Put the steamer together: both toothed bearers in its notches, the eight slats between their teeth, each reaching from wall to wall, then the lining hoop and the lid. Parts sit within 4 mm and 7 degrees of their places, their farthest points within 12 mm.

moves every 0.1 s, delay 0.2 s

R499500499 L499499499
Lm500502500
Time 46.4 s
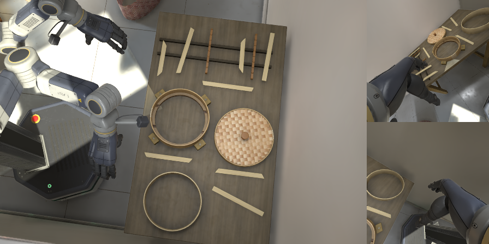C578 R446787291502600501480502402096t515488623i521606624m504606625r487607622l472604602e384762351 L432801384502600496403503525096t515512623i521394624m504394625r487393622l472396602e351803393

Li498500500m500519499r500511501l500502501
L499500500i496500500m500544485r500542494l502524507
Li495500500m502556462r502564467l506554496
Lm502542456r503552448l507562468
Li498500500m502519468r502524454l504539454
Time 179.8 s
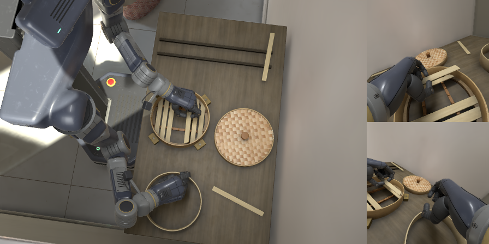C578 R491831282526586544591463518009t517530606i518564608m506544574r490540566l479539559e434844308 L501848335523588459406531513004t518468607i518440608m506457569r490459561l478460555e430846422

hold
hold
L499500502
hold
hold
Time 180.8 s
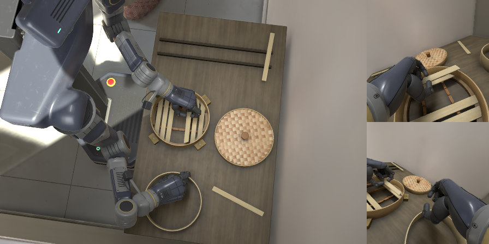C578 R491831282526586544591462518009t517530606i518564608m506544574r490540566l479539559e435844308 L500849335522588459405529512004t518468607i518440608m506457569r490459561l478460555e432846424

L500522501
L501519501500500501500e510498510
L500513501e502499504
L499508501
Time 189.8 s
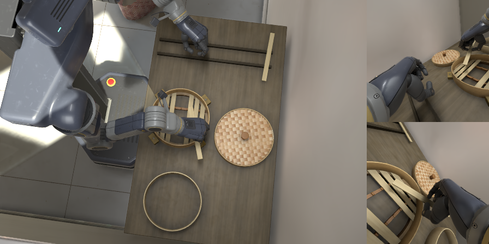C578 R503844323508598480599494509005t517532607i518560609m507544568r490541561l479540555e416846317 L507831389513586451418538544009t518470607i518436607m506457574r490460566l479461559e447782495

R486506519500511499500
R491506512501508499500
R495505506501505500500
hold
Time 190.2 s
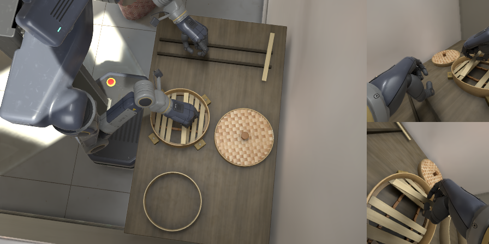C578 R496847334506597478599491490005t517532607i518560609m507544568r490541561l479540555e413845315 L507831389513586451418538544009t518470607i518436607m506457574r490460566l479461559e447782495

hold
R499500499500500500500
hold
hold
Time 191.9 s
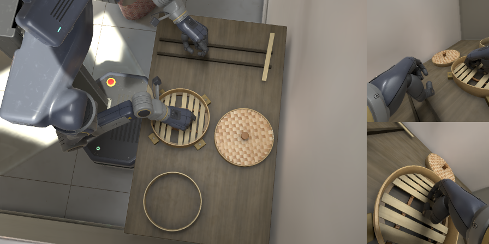C578 R494861335508600496599492487005t518532606i518560609m507544568r490541561l479540555e396841316 L507831389513586451418538544009t518470607i518436607m506457574r490460566l479461559e447782495

Rt500496500i500503500
Rt500499500i500504500m500500501r500500501l500500501
hold
hold
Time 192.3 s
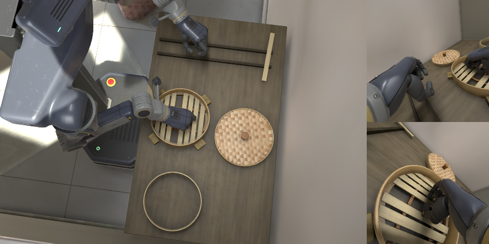C578 R494861335508600496599492487009t518529606i518562609m507544568r490541561l479540555e396841316 L507831389513586451418538544009t518470607i518436607m506457574r490460566l479461559e447782495

Rm500500502r500500502l500500501
Ri500499499m500500503l500500502 Le497504500
Rm500500504r500500502 Le492513499
Rr500500502 Le488519498
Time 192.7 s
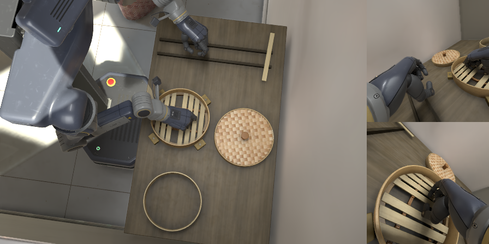C578 R494861335508600496599492487009t518530606i518565609m507544570r491541563l478540557e396841316 L507831389513586451419538544009t518470607i518436607m506457574r490460566l479461559e446783495

Rl500500501 Le486522496
Le485524495
Rm500500501r500499501 Le484527493
Rl501499501 Le482530490
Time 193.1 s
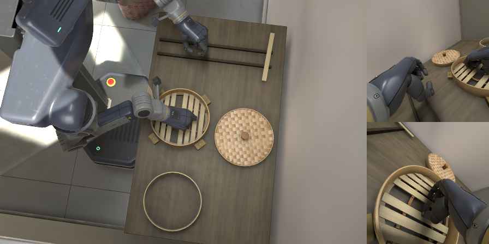C578 R494861335508600496599492487008t518530606i518564608m507544573r491541565l478540558e396842316 L507831389513586450418538544009t518470607i518436607m506457574r490460566l479461559e440792494

Le481533486
Le480535482
Le483532481
Le491518488
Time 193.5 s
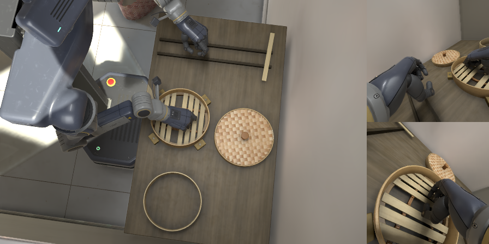C578 R494861335508600496599492487008t518530606i518564608m507544574r491540566l479539559e396842316 L507831389513586450418538544009t518470607i518436607m506457574r490460566l479461559e432807487

hold
hold
R499497498 L504501500500500501500t499501499i499498500
R499493495501499499500 L510503501500499502500
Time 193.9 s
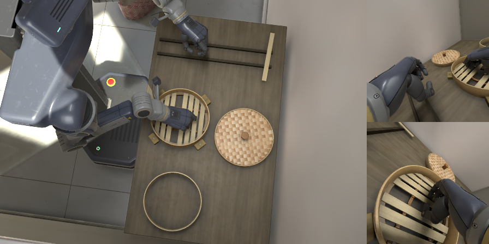C578 R494861335508600496599492487008t518530606i518564608m507544574r491540566l479539559e396842316 L507831389513586451419538544009t518470607i518436607m506457574r490460566l479461559e429811485

R498487489503498498500 L518506501501498503500t500501500
R497483481504496497500 L526508502501498504500
R496478472506494495500 L535511503501497506500
R496474465508493494500 L542514505501496507500
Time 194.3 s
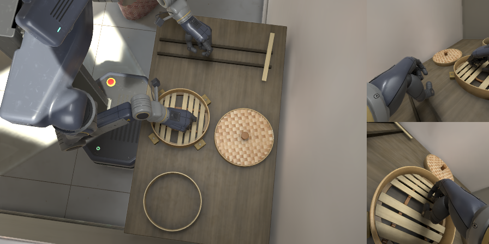C578 R494857332510600499599490489008t518530606i518564608m507544574r491540566l479539559e394841317 L513833389511587451416534543010t517471606i517434608m506457574r490460566l479461559e438812484

R496473460508492493500 L545515505501495507500
R496473458509491492500 L546515505501495507500
R495474456510490492500 L547515504500495507500
R495476453510489492500 L548515505500495507500
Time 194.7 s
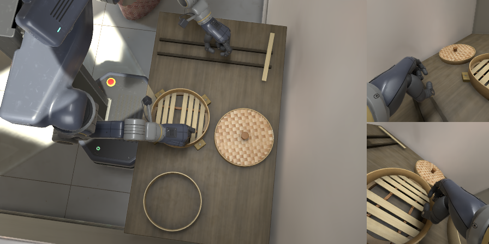C578 R493845314519597514598480500008t518530606i518564608m507544574r491540566l479539559e395841324 L535841392503588453410523537011t518471607i517434608m506457574r490460566l479461559e455812481

R495479451511488493500 L549516506501494508500e539491487
R495482451511488493500 L549516506501494508500e539490484
R496485457509490494500 L548516505500495507500e536492480
R497488466507492496500 L546515505500495507500e534493477
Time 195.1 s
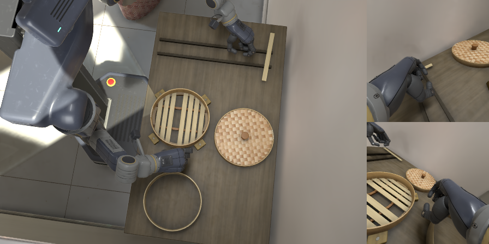C578 R492836296526592530595470511008t518530606i518564608m507544574r491540566l479539559e423846320 L554847394496588453406512531011t518471607i517434608m506457574r490460566l479461559e472809475

R497491476505494498500e526495474 L539513506500495506500e529494478
R498495484503496499500e506498478 L531510505500496504500e523496480
R498498492502498500500e498499487 L522507504500497503500e517497484
L514504502500497502500e511497489
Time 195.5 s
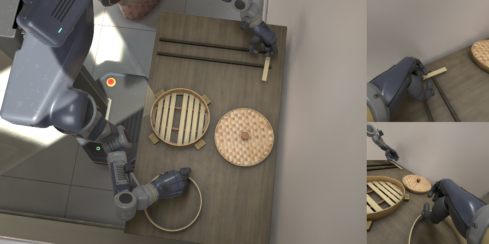C578 R491831283527587542591463518008t518530606i518564608m507544574r491540566l479539559e435844309 L572853397489587452403502525011t518471607i517434608m506457574r490460566l479461559e485806466

L507502501
hold
L499499501
hold
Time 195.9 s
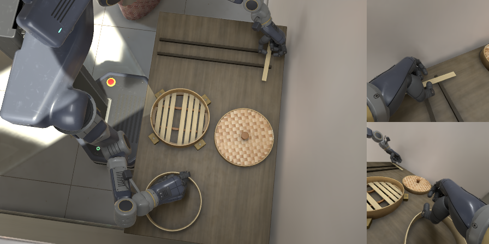C578 R491831282527586543591463518008t518530606i518564608m507544574r491540566l479539559e435844308 L578855397488587451402499522011t518471607i517434608m506457574r490460566l479461559e489806463

hold
hold
L499502501
L500506501
L500510501
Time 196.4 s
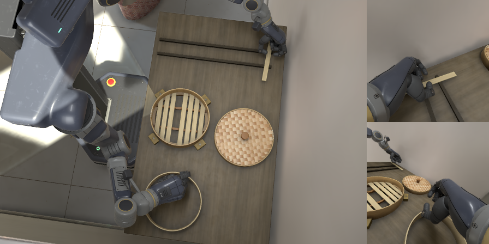C578 R491831282527586543591463518008t518530606i518564608m507544574r491540566l479539559e435844308 L578855397489587451402500522011t518471607i517434608m506457574r490460566l479461559e488806463

L499512501
L499512500
L499510499
L499507500500500499500
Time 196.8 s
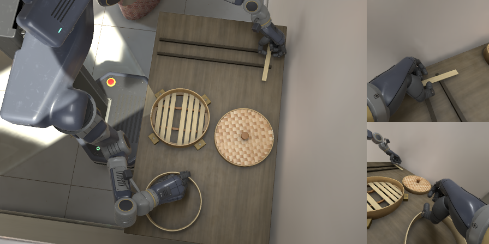C578 R491831282527586543591463518008t518530606i518564608m507544574r491540566l479539559e435844308 L578860398489587451402500522011t518471607i517434608m506457574r490460566l479461559e488808461

L499503500
hold
L499500500
Lt500496500i501504500
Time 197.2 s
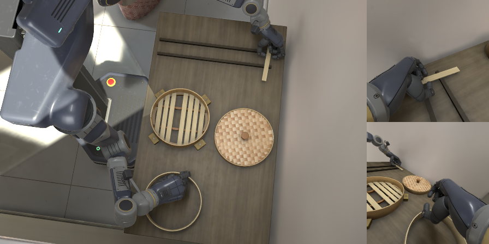C578 R491831282527586543591463518008t518530606i518564608m507544574r491540566l479539559e435844308 L578863398489587451402500522011t518471607i517434608m506457574r490460566l479461559e487810461

Lt500495500i501505500
hold
Li500505500
Lt500503500i500501500
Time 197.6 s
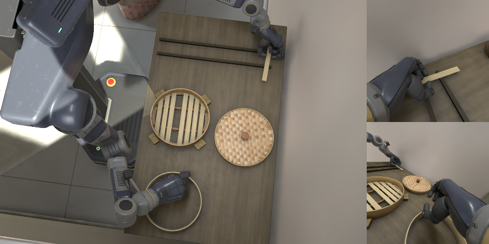C578 R491831282527586543591463518008t518530606i518564608m507544574r491540566l479539559e435844308 L578863398489587451402500522005t518467607i518438608m506457574r490460566l479461559e487810461

Lt500501499i500502499m500500498r500499498l500500499
Lm500500497r500500497l500500498
Lt500498499i500503499m500500497l500500497
Lt500498499m500500497r500500497
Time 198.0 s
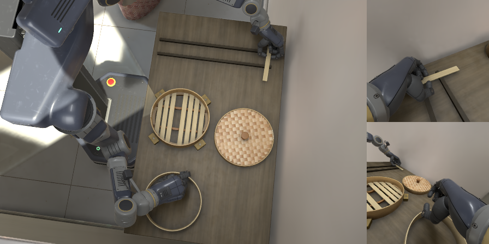C578 R491831282527586543591463518008t518530606i518564608m507544574r491540566l479539559e435844308 L578863398489587451402500522005t518469606i518440607m507457572r490460564l479461558e487810461

Ll500499498
Lt500498499m500499498r500499498
L499499500
L498497499
L495494498
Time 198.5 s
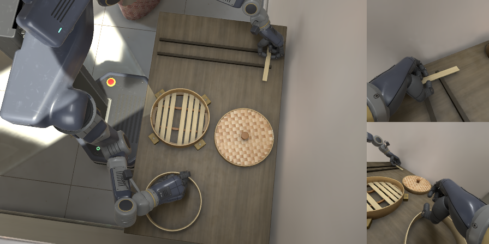C578 R491831282527586543591463518008t518530606i518564608m507544574r491540566l479539559e435844308 L578863398489587451402500522005t518468606i518440608m507456569r490459561l478460555e487810461

L489491494
L483488489500499500500e495495511
L476485484e493493514
L469483480
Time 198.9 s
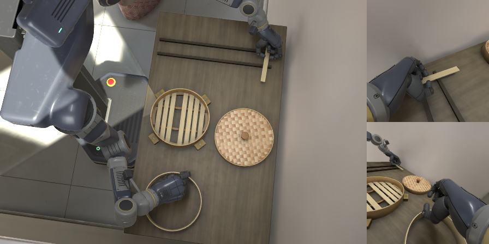C578 R491831282526586543591463518008t518530606i518564608m507544574r491540566l479539559e435844308 L574860395490587451402500521005t518468606i518440608m507456568r490459561l478460555e486809464

L463483476
L460484474500499500500
L458484472
L458484472499499501500e494504503
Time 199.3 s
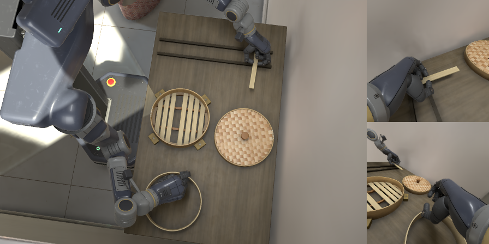C578 R491831282527586543591463518008t518530606i518564608m507544574r491540566l479539559e435844308 L559853385491587451402501520005t518468606i518440608m507456568r490459561l478460555e481808470

L458484472e496506499
L457486472500499500500e497509495
L457488472500499500500
L457491471500499501500
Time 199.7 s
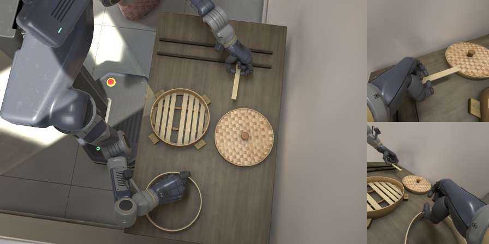C578 R491831282526586543591463518008t518530606i518564608m507544574r491540566l479539559e435844308 L539845371492587451402501518005t518468606i518440608m507456568r490459561l478460555e478811470

L457495471
L457498471500499500500
L457500471e500517478
L456502471500499500500e502516476
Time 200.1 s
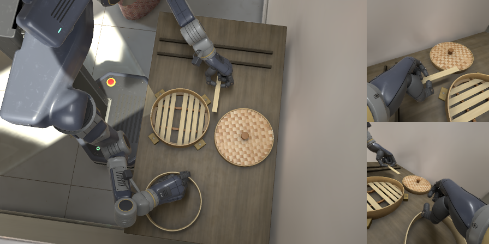C578 R491831282527586543591463518008t518530606i518564608m507544574r491540566l479539559e435844308 L522844359492587451401500517005t518468606i518440608m507456568r490459561l478460555e477819462

L456503471e501518472
L457503472500499500500e500518469
L460503474e500516469
L464505477e498514471
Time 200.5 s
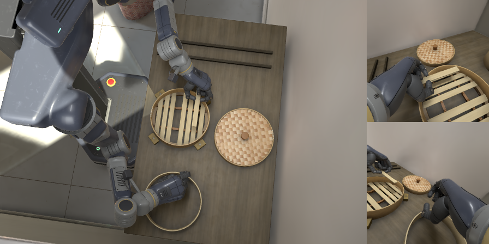C578 R491831282527586543591463518008t518530606i518564608m507544574r491540566l479539559e435844308 L504845346493587451401500515005t518468606i518440608m507456568r490459561l478460555e478826450

L471506481500499500500e497511477
L478506487e497508483
L486506492
L493505496
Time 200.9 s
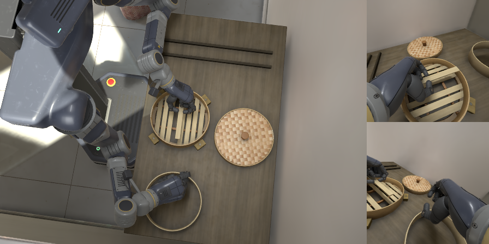C578 R491831282527586543591463518008t518530606i518564608m507544574r491540566l479539559e435844308 L491847337493587451401500514005t518468606i518440608m507456568r490459561l478460555e477831440

hold
hold
hold
hold
hold
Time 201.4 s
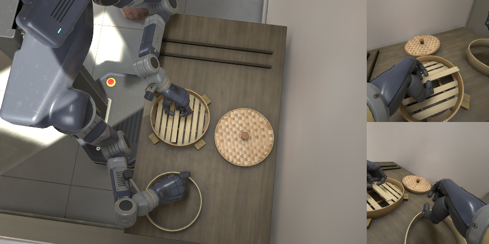C578 R491831282527586543591463518008t518530606i518564608m507544574r491540566l479539559e435844308 L489848336493587451401500514005t518468606i518440608m507456568r490459561l478460555e476832438

L499499501
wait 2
L499504501499499500500
L498509501
L498516501500499499500
L498522501500499499500
L498522500e496501506
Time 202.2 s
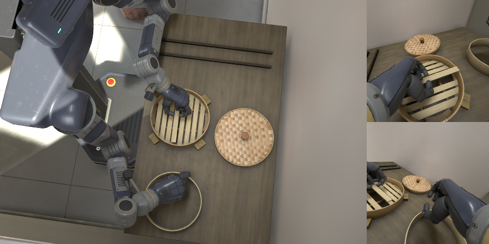C578 R491831282527586543591463518008t518530606i518564608m507544574r491540566l479539559e435844308 L489853336494586450401501513005t518468606i518440608m507456568r490459561l478460555e474833440

L498517501e499499505
L499511501
L499506501t500499500
Lt500499500i500501500
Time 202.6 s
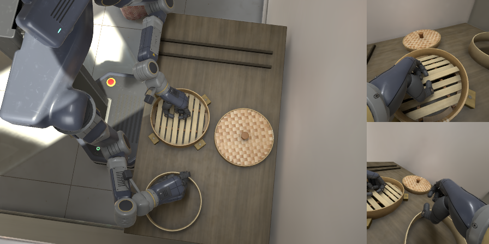C578 R491831282527586543591463518008t518530606i518564608m507544574r491540566l479539559e435844308 L489860336495586450401501512005t518468606i518440608m507456568r490459561l478460555e472833442

Lt500501500i500499500
Lt500503500i500498500
Li500497500
hold
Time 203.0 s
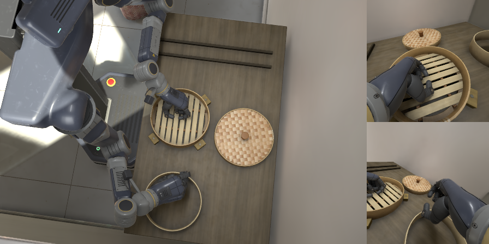C578 R491831282527586543591463518008t518530606i518564608m507544574r491540566l479539559e435844308 L489861336495586450401501512006t518468606i518439608m507456568r490459561l478460555e472833442

hold
hold
L500499501i499499500
L499498501
L499499502t499501500
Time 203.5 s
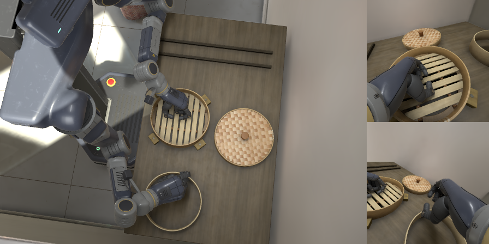C578 R491831282527586543591463518008t518530606i518564608m507544574r491540566l479539559e435844308 L489861336494586450401501512009t518470606i518437608m507456568r490459561l478460555e472833442

L498501502500499500500t500499500m500500502r500500502l500500501
L498501502t500499500m500500504l500500502
hold
Lr500500502
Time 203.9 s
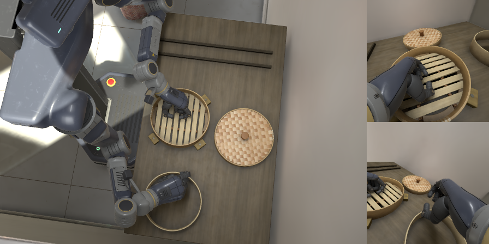C578 R491831282527586543591463518008t518530606i518564608m507544574r491540566l479539559e435844308 L488861337495586450401501511008t518470606i518436608m507456570r490459562l478460556e472834442

L500500501t499500500m500500501
Ll501501501
hold
Lt499501501
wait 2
L500498500
hold
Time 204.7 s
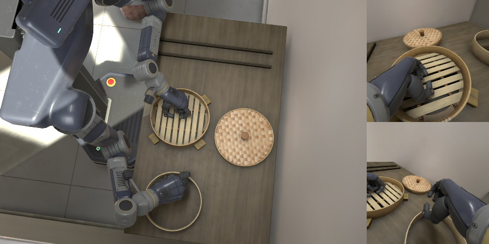C578 R491831282527586543591463518008t518530606i518564608m507544574r491540566l479539559e435844308 L488861337495586450401501511008t518470606i518436608m507456573r490459564l479461558e472833443

L499499500500501499500
L498501501m500500501r500500501l500500501
hold
L498501501
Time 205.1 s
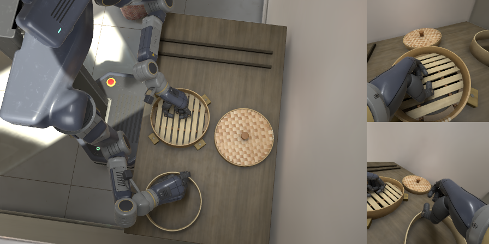C578 R491831282527586543591463518008t518530606i518564608m507544574r491540566l479539559e435844308 L488861337495587450401501512008t517470607i518436608m507456573r490459565l479461558e472833443

L499500500
hold
Lt500501500
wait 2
L500498501
L500498501499500500500
L500500501
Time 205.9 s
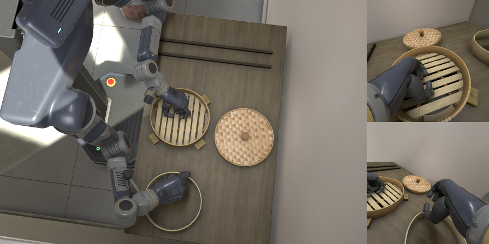C578 R491831282527586543591463518008t518530606i518564608m507544574r491540566l479539559e435844308 L488861337495587450401501512008t517470606i518436608m507456573r490459565l478461559e472833442

L499502501500500501500
L498501501m500500501r500500501
L498500501500500500500
Lt500499500
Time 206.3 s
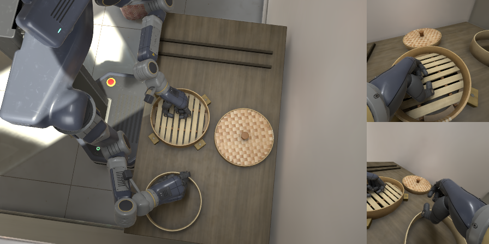C578 R491831282527586543591463518008t518530606i518564608m507544574r491540566l479539559e435844308 L488861337494586450401500512009t518470606i518436608m507456573r490459565l478461559e472833443

L499499500
hold
hold
hold
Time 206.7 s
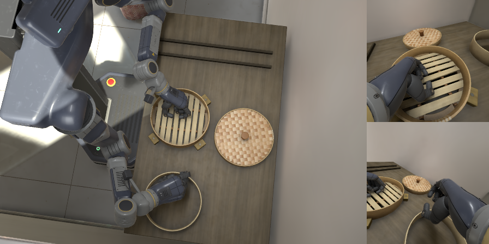C578 R491831282527586543591463518008t518530606i518564608m507544574r491540566l479539559e435844308 L488861337494586450401501512008t518469606i518436608m507456574r490459566l479461559e472833443

L500496501t500502500i500498500
L500493501500499501500
L499492500l500500501
L499491499500500502500
L499491499500499502500t500501500
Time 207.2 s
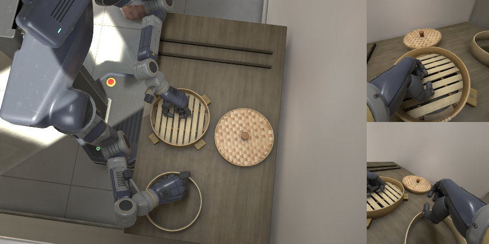C578 R491831282527586543591463518008t518530606i518564608m507544574r491540566l479539559e435844308 L488859337494586450401500511010t518471606i518434608m507456574r490459566l478461559e472834442

L499492500
L499495500501500501500
hold
L500500501500500500500
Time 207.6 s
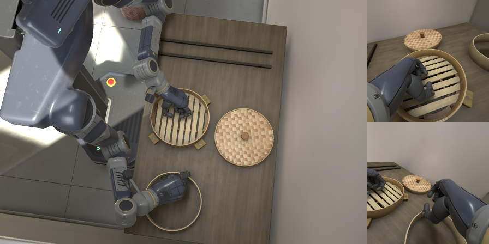C578 R491831282527586543591463518008t518530606i518564608m507544574r491540566l479539559e435844308 L488855337493586450401497510011t518472606i518434608m507456574r490459566l478461560e472834440

L500500501
hold
L499504501
L500508501500499499500e501499503
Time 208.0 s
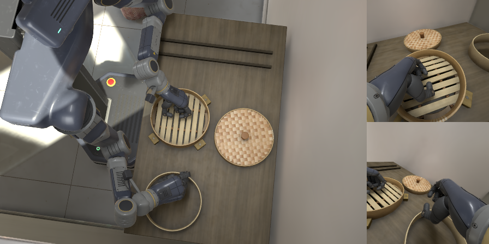C578 R491831282527586543591463518008t518530606i518564608m507544574r491540566l479539559e435844308 L488855336492586450401497511011t518472606i518434608m507456574r490459566l478461560e472834440

L500511500
L499512500
L499510501
L499506501
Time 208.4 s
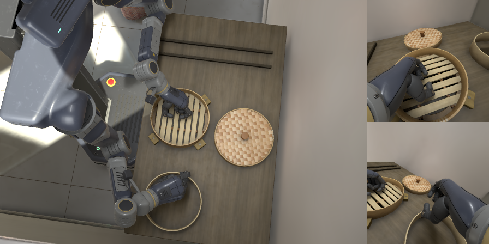C578 R491831282527586543591463518008t518530606i518564608m507544574r491540566l479539559e435844308 L488860336493587450401498510011t518472606i518434608m507456574r490459566l478461560e472834441

hold
hold
Lt500496500i500503501
Lt500495500i500504501
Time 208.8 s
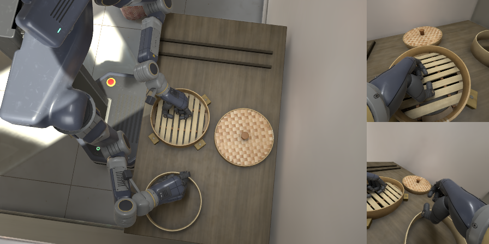C578 R491831282527586543591463518008t518530606i518564608m507544574r491540566l479539559e435844308 L488861336494586450401498510011t518472606i518435607m507456574r490459566l478461560e471834441

hold
Li500504501
Li500504501
Lt499499501i500504501
